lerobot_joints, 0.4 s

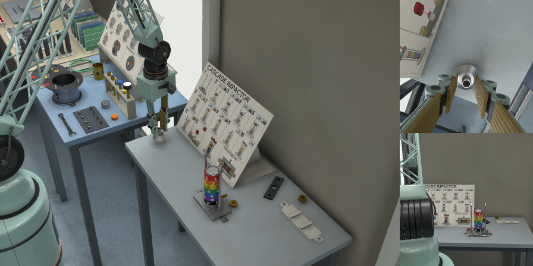R joints -17 36 123 0 21 -88, 633 180 915, 0 0 -100, -97 -26 0, 34. Torso joints 152. Camera 6 -1200 2047, 40 68 -61, 86 -51 0
{"j1.pos": -16.6, "j2.pos": 36.3, "j3.pos": 122.9, "j4.pos": -0.1, "j5.pos": 20.9, "j6.pos": -88.2, "grip.pos": 19, "t1.pos": 151.7}

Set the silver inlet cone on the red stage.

{"j1.pos": -16.6, "j2.pos": 36.3, "j3.pos": 123.0, "j4.pos": -0.1, "j5.pos": 20.9, "j6.pos": -88.2, "grip.pos": 7, "t1.pos": 151.8}
